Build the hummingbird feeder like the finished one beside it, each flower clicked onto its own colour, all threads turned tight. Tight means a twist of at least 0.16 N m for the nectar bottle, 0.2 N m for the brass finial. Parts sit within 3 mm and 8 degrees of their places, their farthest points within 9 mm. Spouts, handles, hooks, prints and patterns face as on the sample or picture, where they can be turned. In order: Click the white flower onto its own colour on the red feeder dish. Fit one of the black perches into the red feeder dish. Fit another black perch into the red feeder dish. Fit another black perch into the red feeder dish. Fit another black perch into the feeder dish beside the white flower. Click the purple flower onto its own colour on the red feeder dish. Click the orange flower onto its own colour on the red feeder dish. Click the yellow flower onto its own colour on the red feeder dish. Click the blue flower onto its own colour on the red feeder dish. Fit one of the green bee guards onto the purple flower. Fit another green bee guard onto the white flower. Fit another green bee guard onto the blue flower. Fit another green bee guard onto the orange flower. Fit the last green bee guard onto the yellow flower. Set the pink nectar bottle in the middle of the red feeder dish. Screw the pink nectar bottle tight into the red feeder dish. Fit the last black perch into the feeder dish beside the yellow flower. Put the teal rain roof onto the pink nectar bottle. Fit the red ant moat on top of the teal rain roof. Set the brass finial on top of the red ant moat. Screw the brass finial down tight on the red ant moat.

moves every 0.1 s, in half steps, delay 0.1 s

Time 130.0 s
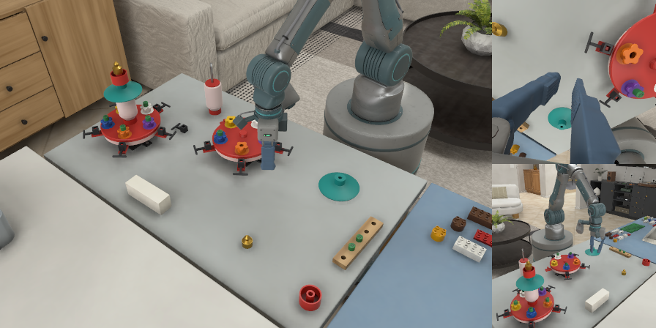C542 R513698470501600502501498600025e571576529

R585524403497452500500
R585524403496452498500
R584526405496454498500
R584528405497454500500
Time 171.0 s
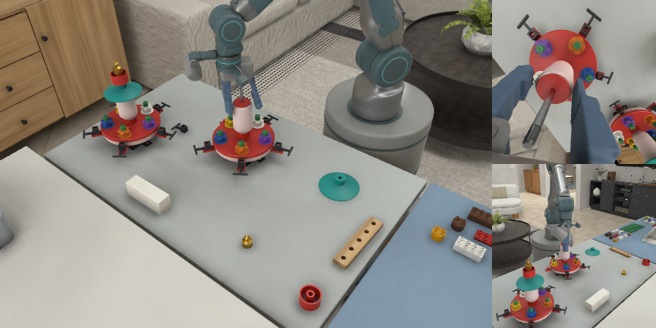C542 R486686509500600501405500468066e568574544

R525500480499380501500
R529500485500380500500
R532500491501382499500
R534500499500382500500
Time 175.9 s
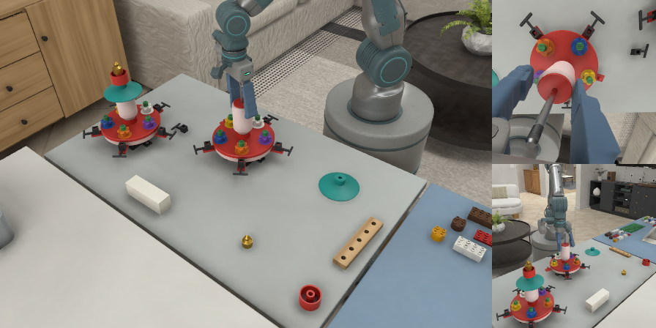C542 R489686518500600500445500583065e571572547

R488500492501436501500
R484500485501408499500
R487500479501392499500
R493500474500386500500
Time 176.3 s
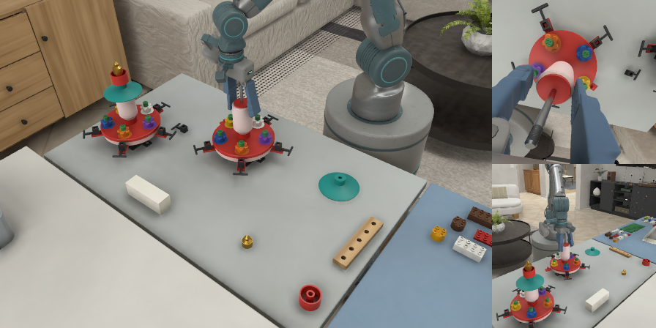C542 R487686516500600501416500554065e569573546

R502500472500384500500
R507500472500384500500
R512500474500384500500
R519500476500384500500
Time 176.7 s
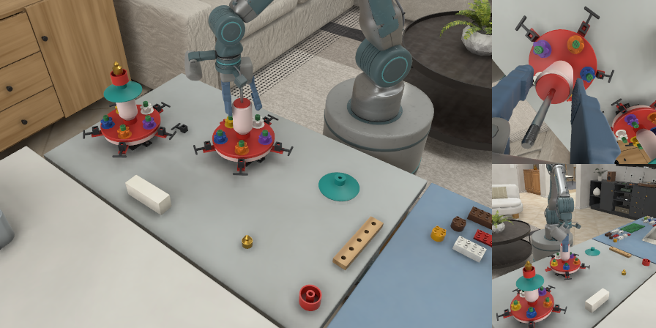C542 R486686509500600501404500472065e567574543

R522500480500384500500
R528500486499384499500
R530500492499386499500
R533500498500386500500
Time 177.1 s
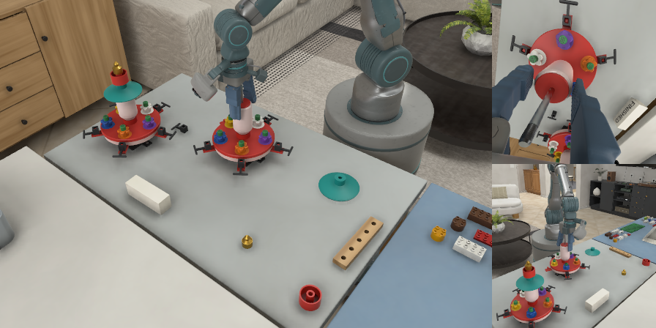C542 R490686505500600501459501409065e570573543

R534500502500384500500
R532500509501384499500
R527500516501384499500
R524502521501384499500
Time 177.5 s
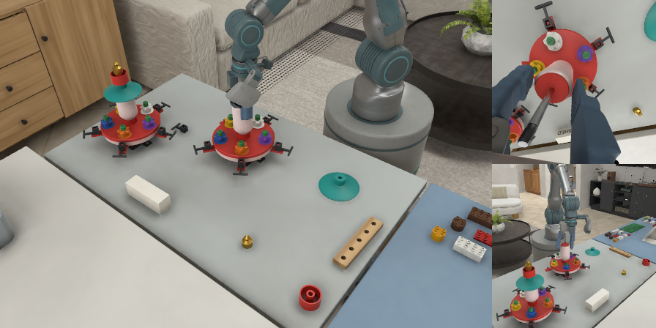C542 R497686505499600501542501409065e575572544

R520500525500384497500
R515500529500384497500
R509500532501384499500
R502500533501384501500
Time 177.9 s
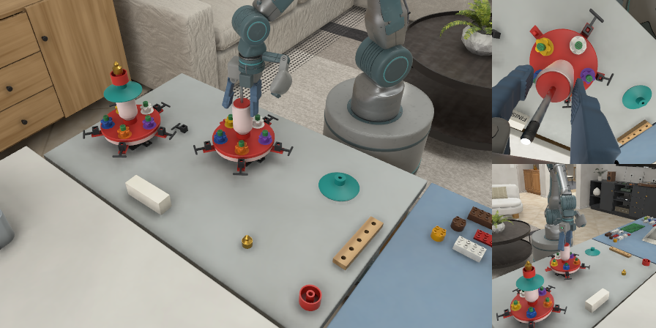C542 R500686510500600500596500474065e579571547

R495500531500386500500
R491502526501394499500
R489502523503406500500
R488500516503422500500
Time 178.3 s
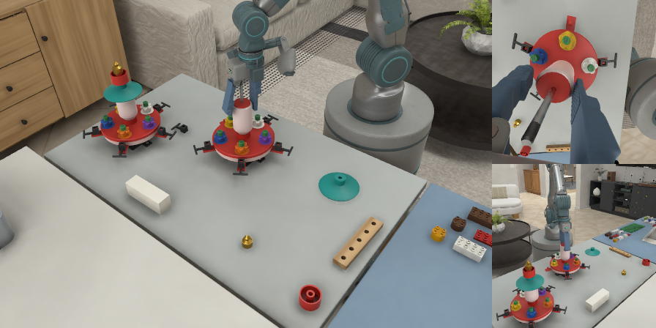C542 R499686516500600499585500553065e579570548

R487498509503436500460
R493500504500460500460
R499500501500486500460
R501500501500498500460
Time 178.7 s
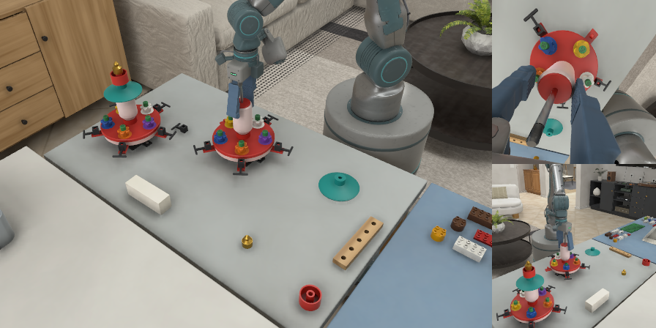C542 R497686518500600500551500586055e577571548

R503500500500502500490
R503500500500502500490
R503500500500500500490
hold
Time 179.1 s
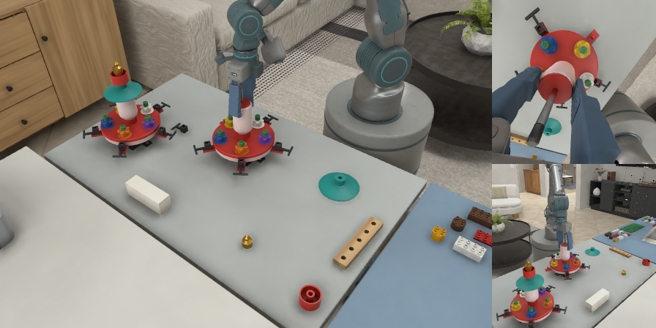C542 R497686518500600500550500586054e577571548

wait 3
R507500496500536500500
R516502491499572501500
R518502484499596501500
R516502478499608501500
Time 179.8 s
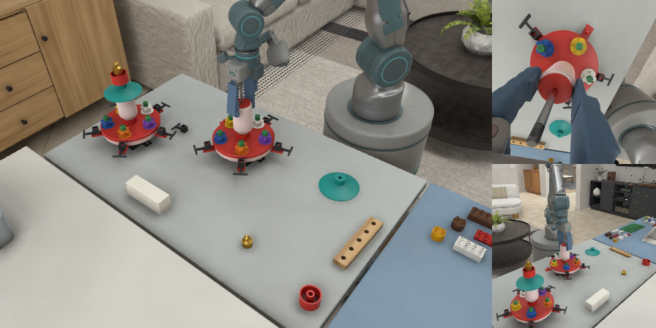C542 R498686517500600500570500571054e578571548

R512502474499614501500
R506502473497614503500
R500502473497612503500
R496502474497612503500
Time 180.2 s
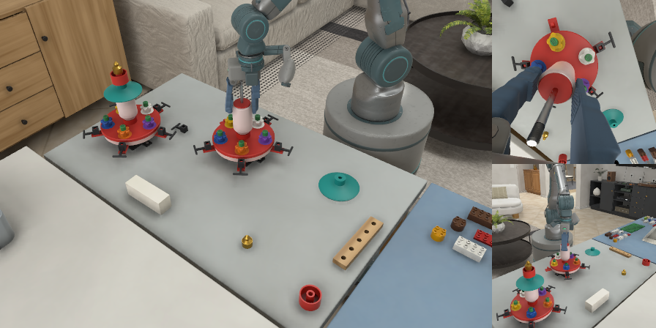C542 R500686512500600501600500497054e578571547

R489502475497612503500
R487502479497612505500
R481502485497614505500
R477502489498614504500
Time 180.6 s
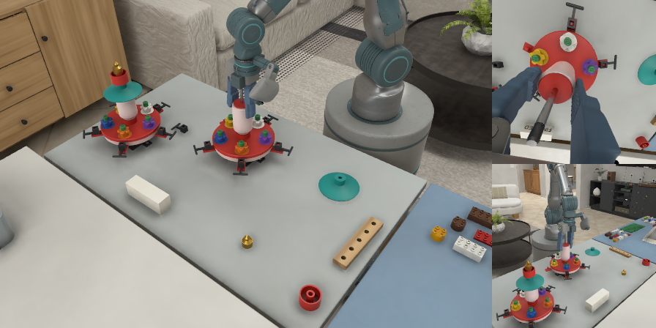C542 R498686507501600501564500424054e575572545

R476500494498612504500
R477500499500612506500
R476502503501614504500
R477500510500614503500
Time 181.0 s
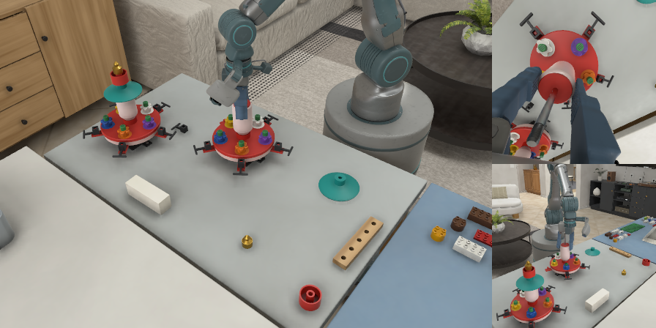C542 R492687505501600500486500401054e571573543

R479500516500614503500
R483500520500610503500
R489500518500588503500
R493500514501564501500
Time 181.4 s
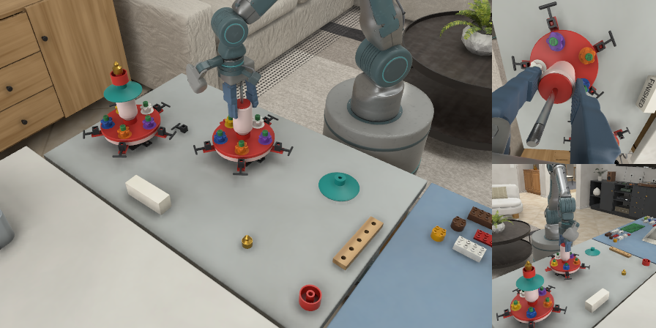C542 R488687508501600500417500444054e568574543

R496500511501554501500
R496500511501550501500
R499500508501538501500
R500500506501524501500
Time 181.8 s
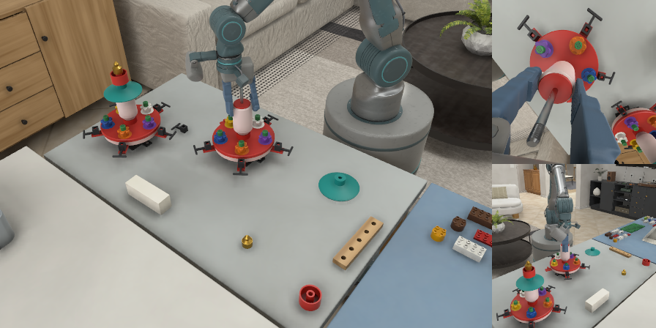C542 R487687511501600500401501484054e568574544

R501500504501518501500
R501500504501518501500
R501500504501518501500
R501500504501518501500
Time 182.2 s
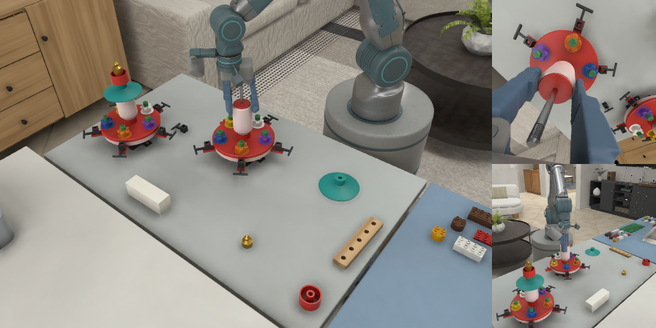C542 R486687512501600500400501500054e568574544

R501500504501518501500
R504502499500494500500
hold
hold
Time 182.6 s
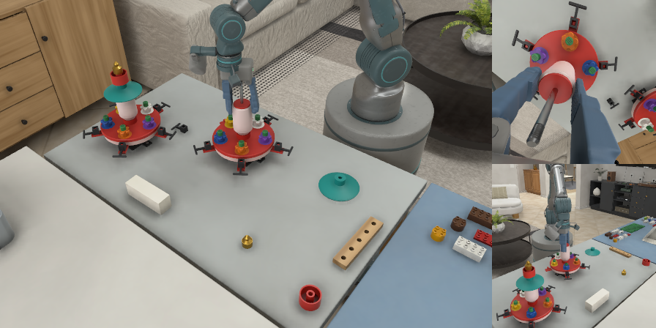C542 R486687512501600500400501507054e568574545

hold
hold
R503500503500514500500
R502500506501526501500
R502500506501520501500
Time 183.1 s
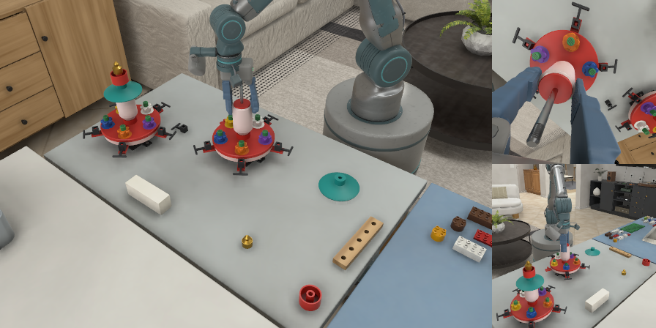C542 R486687512501600500400501507054e568574545

hold
hold
R503500503501506501500
R503500503501510501500
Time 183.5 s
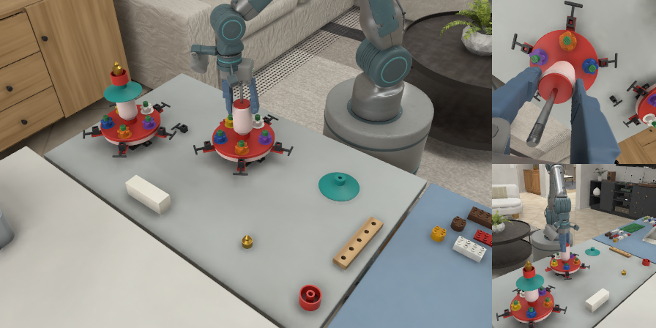C542 R487687513501600500401501516054e568574545

R503500503501510501500
hold
hold
R503500503501506501500
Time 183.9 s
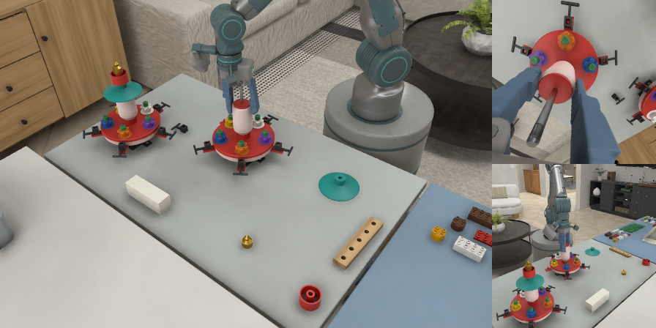C542 R487687513501600500402501521054e568574545

R503500503501510501500
R503500503501508501500
hold
hold
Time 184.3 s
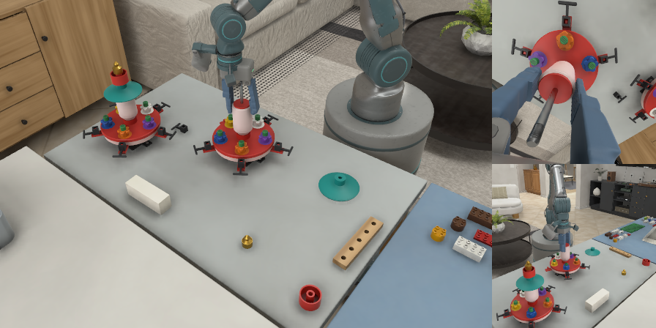C542 R487687514500600500403501525054e568573545

R501500501501502501511
hold
hold
hold
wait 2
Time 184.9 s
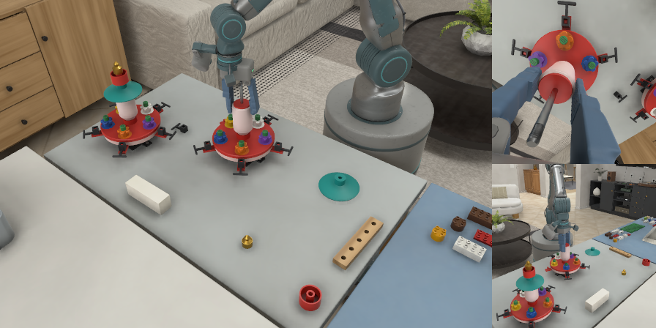C542 R487687514500600500403501526054e568573545

R504500502
hold
R501500501500490500500
R499500499500474500500
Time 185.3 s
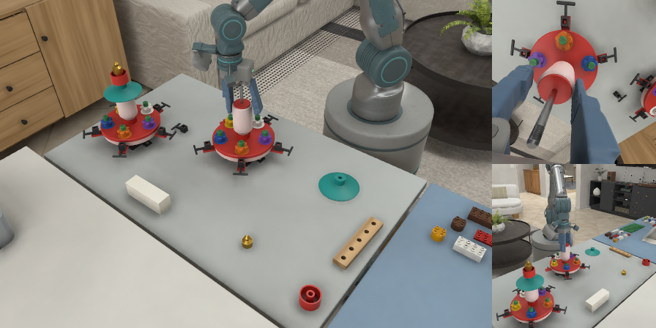C542 R486687513500600500403500526065e568573545

R498500494500462500500
R499500490500458500500
R504500489500454500500
R508500491500450500500
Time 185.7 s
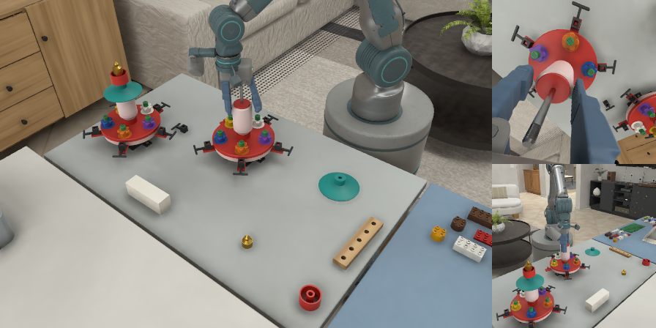C542 R486687512500600500400500498065e567574544

R509500492499458501460
R507500496499478501460
R504500499500496500460
R504500502500502500460
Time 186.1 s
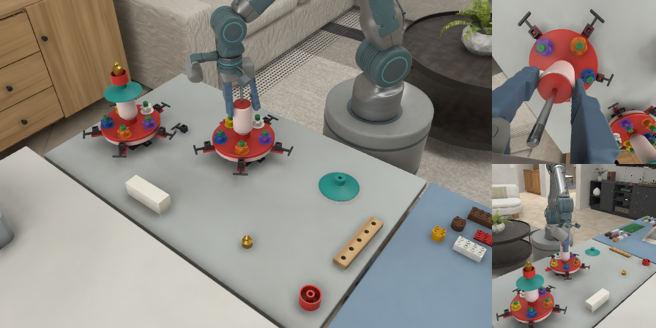C542 R487687510500600500404500474055e568574544

R503500500500502500490
R503500500500502500490
R503500500500502500490
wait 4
R502500506500522500500
R501500510500544500500
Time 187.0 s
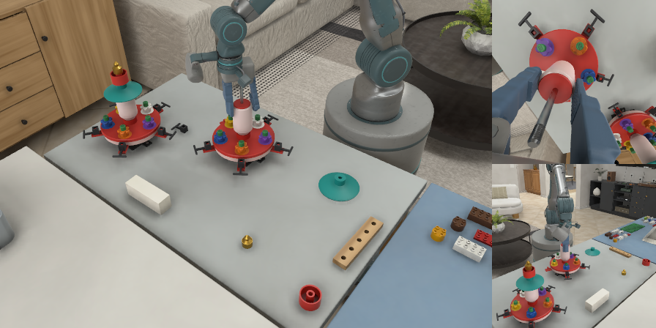C542 R487687510500600500403500474054e568574544

R501500513500554500500
R502500511500552500500
R503502500500498500500
hold
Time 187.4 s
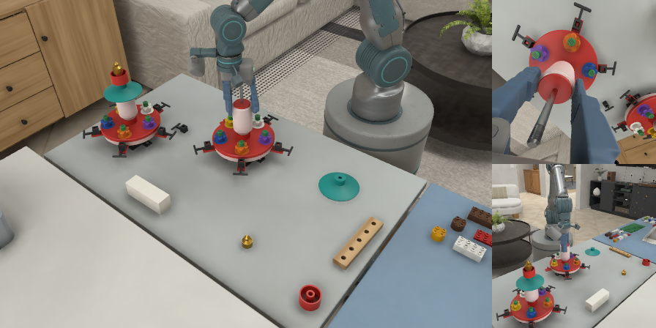C542 R486687512500600500400500504055e568574545

hold
R504502502
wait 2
R504502504500508500500
R502502509501522499500
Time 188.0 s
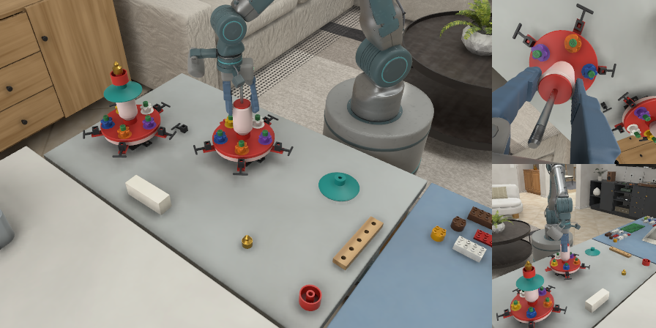C542 R486687511500600500400500497054e568574544

R502502509501522499500
R504502507501512499500
hold
hold
R504502502500500500500
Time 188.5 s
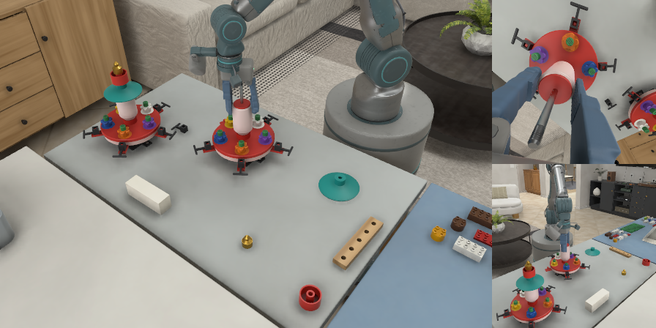C542 R486687512500600500400500506054e568574545

hold
hold
hold
R503502500
hold
hold
hold
R504502502500500500511
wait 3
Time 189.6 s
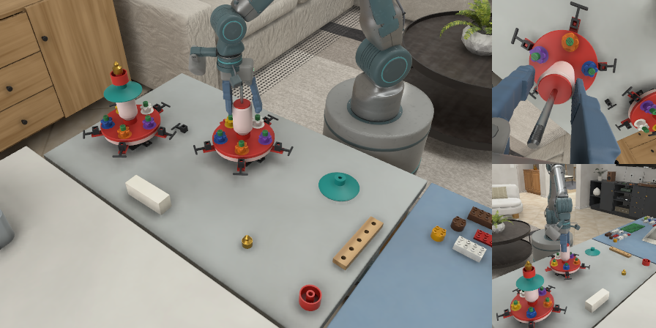C542 R486687512500600500400500506066e568574545

R506500500
R503486503500504500500
R502466506
R498440513500486500500
R493428519500460500500
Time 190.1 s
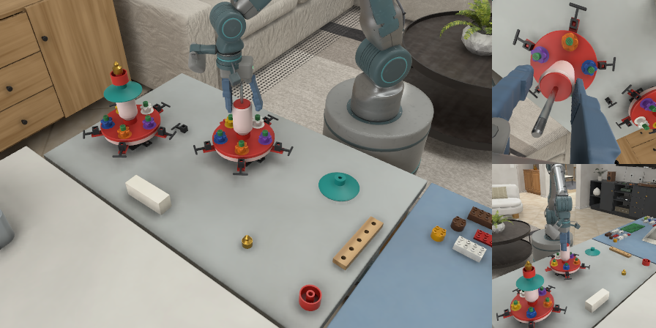C542 R486684512500600500400500508066e570573545

R485446529500432500500
R481476536501410499500
R476502540501400499500
R475516541500396500500
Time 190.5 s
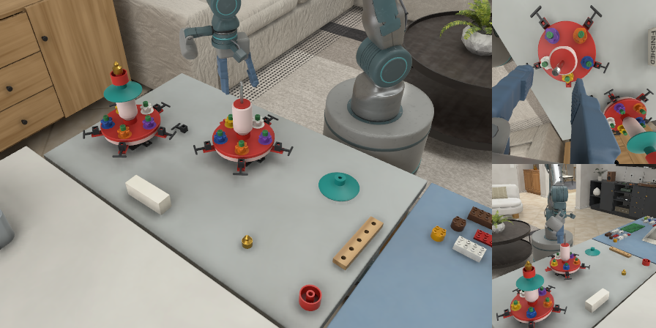C542 R483673518500600500407500463066e572572547

R476524540500396500500
R474528537500396500463
R473532532500394500500
R471536534500394500500
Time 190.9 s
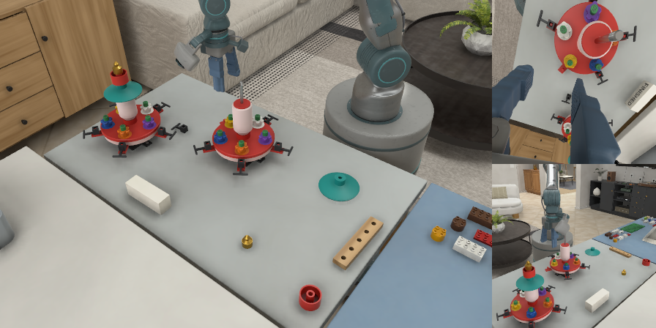C542 R477677525500600500459500409063e566574549

R471536531501396501500
R470538529501396501500
R469542528500396500500
R467544526501396499500
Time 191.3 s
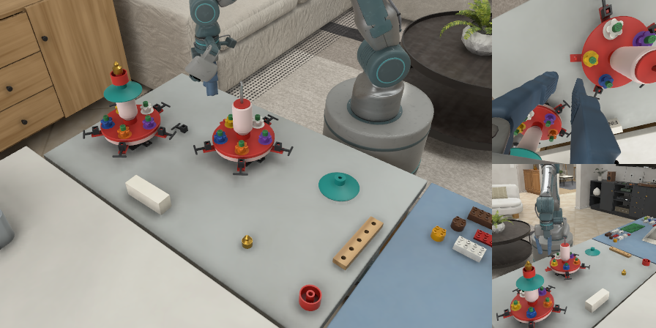C542 R470685531500600500536500407029e558577549

R466546525501396501500
R466546522501396501500
R463546522500398500500
R462548520500398500500
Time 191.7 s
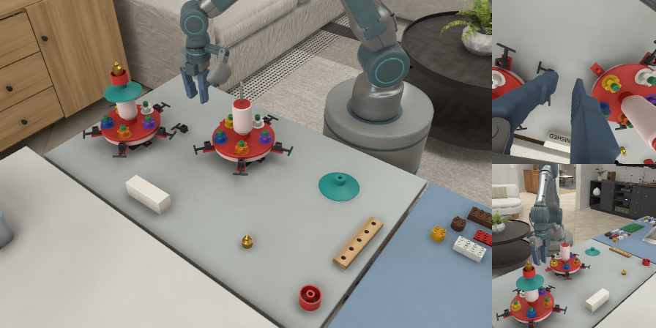C542 R462694536500600500591500458029e548582550

R462552517500396500500
R462552515501396501500
R461552513501400501500
R461552513500404500500
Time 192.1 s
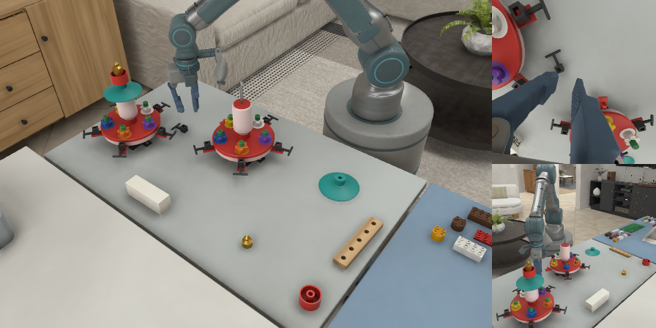C542 R453705540500600500595500532029e537589551

R471546510500424500500
R481534506501452501500
R493518504501476501500
hold
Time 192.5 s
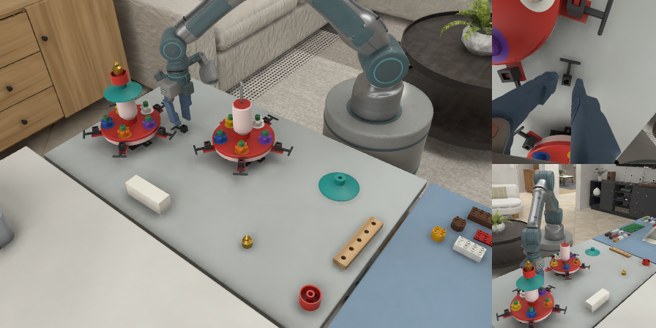C542 R446715541501600500563499577029e529597551

hold
hold
hold
R504508499
R503516497499500501500
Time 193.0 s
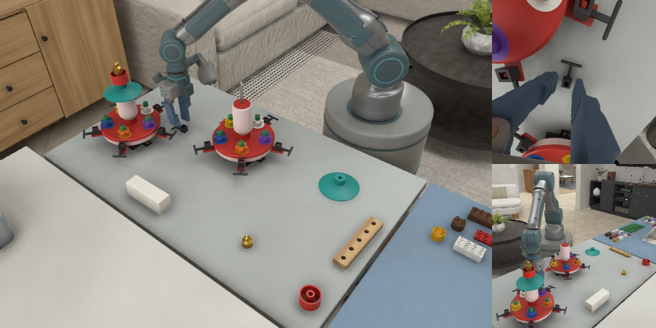C542 R445716542500600501560499580029e528597551

R503522497
R503522500
R503522500
R503518500
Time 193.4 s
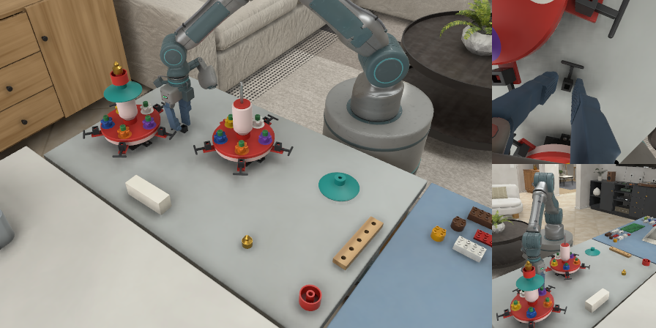C542 R445720541500600500560500580029e527599551

R503514500
R501508499500500500472
hold
hold
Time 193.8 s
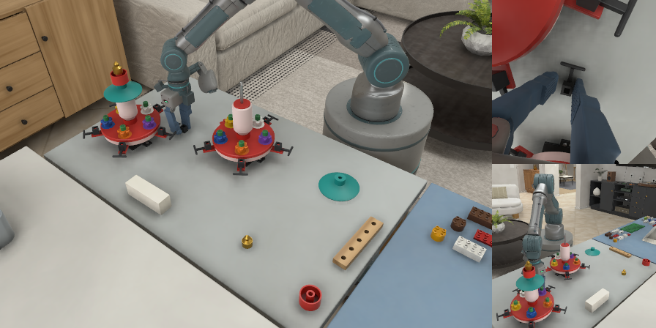C542 R445723541500600500561500580029e525600551

R501500501
R503498500
R506484500
R513464499500504500500
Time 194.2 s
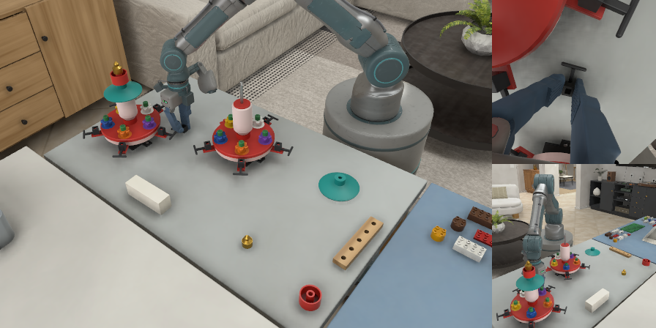C542 R445723541500600500561500580017e525600550

R540444497500512500500
R570434492500518500500
R594436489499524501500
R607452488499530499500
